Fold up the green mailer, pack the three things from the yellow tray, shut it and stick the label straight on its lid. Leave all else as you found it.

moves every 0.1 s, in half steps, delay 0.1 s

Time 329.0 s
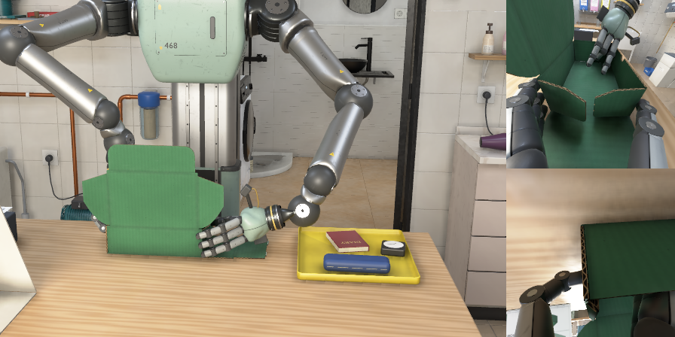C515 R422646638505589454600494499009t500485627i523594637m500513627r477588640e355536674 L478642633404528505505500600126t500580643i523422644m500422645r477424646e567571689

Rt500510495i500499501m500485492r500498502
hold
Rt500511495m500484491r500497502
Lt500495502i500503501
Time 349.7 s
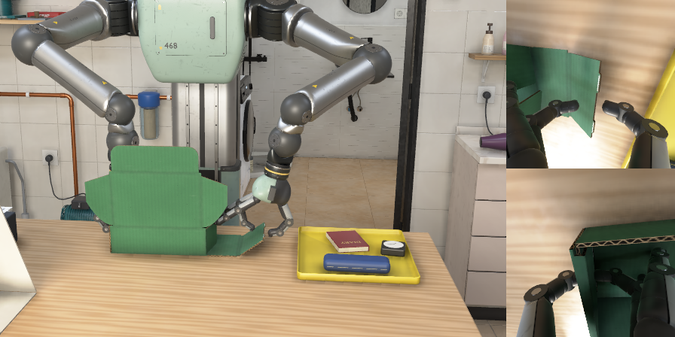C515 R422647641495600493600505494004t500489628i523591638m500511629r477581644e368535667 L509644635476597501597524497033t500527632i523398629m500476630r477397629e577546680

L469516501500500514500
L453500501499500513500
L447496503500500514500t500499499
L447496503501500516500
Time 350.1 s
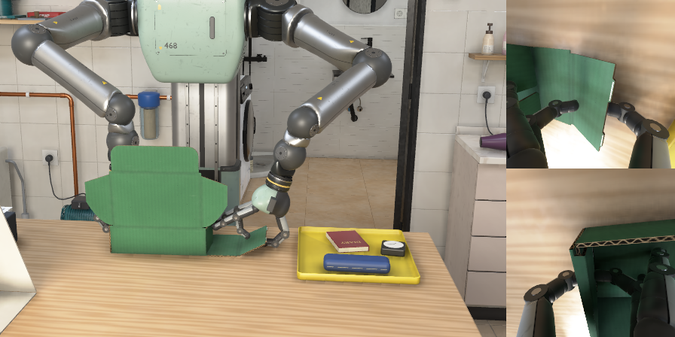C515 R422647641494600493600505494004t500489628i523591638m500511629r477581644e369535667 L504648635466594501594534497032t500526629i523398629m500476630r477398629e576549681

L447496503501500516500i500501501
L453486501500500514500
R498532515 L465470501501500513500
L472458501500500512500t500498499i500499500
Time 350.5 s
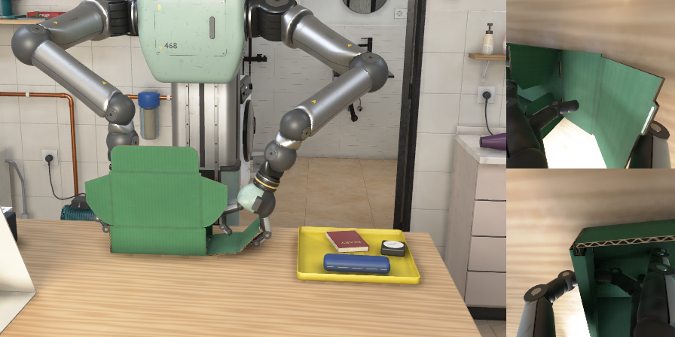C515 R422647641495600493600505494004t500489628i523591638m500511629r477581644e369535667 L493646636456590501590544497033t500526629i523398630m500476630r477398629e575551681

L471454499499500510500
L465458501500500507500
L460462500t500497500
L458466501t500497500i500499499
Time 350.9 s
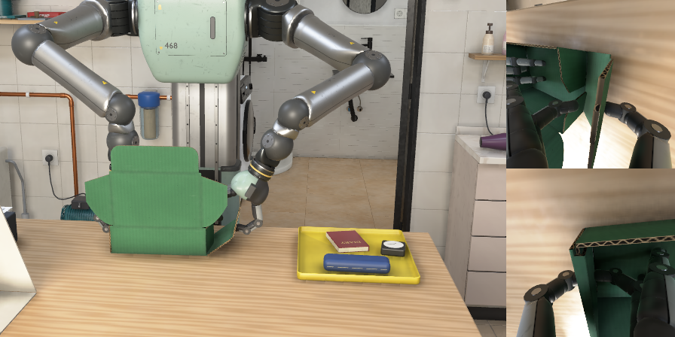C515 R422647641494600493600505494004t500489628i523591638m500511630r477581644e368535667 L487637636450587501587550498033t500527628i523398630m500476630r477398629e576550681

L456468502t500497501i500498498
R498530515 L458468501500500504500
L464466499501500509500
L469464501501500516500e501492497
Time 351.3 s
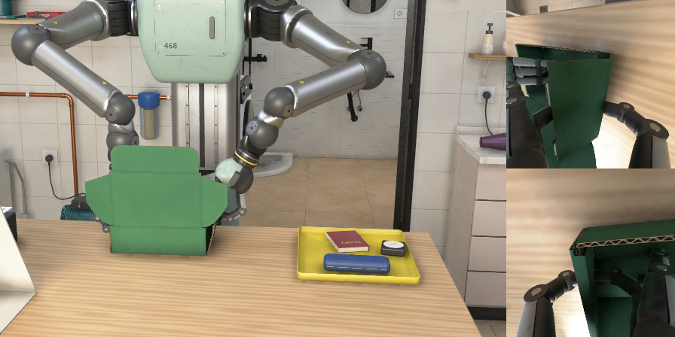C515 R422647641494600493600505494004t500489628i523591638m500511629r477582644e369535667 L478630636449586501586551498031t500525629i523399631m500476630r477398629e573549678

L472466501502500525500
L482474502501500531500t500499500
L496484500500500533500
L503488501501500535500t500500499
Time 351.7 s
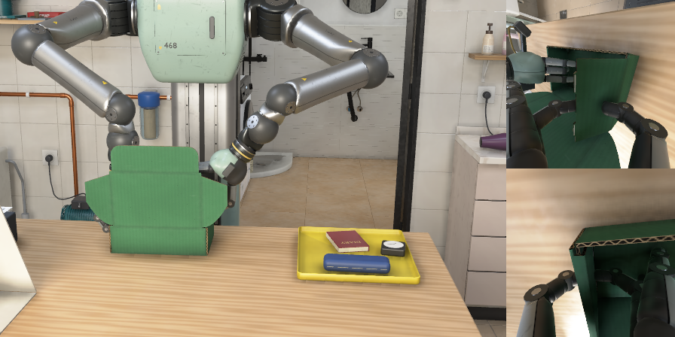C515 R422647641494600493600505494004t500489628i523591638m500511630r477582644e369535667 L472623636436577502577564498031t500524629i523399631m500476631r477398629e575549680

L507492500501500535500
L506494498500500533500t500501500
L504494500502500532500
L496494500501500528500t500501501
